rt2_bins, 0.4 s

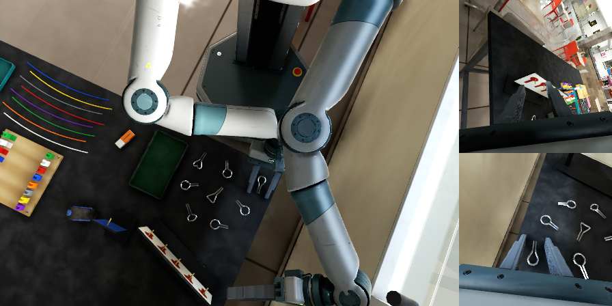R 593 96 17, 60 -5 -80, -8 -100 0, 44. L 859 88 189, 33 -81 -48, -14 -55 82, 48. Camera 690 12 1036, -18 -3 -98, -23 97 1

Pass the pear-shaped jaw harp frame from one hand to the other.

0 128 128 128 129 129 128 247 128 128 128 128 128 128 160
